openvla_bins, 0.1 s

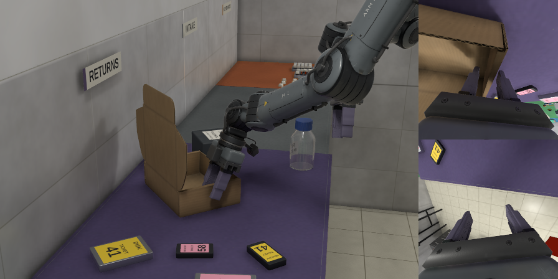R 341 -17 1395, -7 100 -2, -3 2 100, 75. L 6 132 1389, -37 92 12, 46 29 -84, 40. Base. Camera 640, 0 -94 -33

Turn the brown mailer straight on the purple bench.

128 128 128 128 128 128 203 128 128 128 128 128 128 89 128 128 128
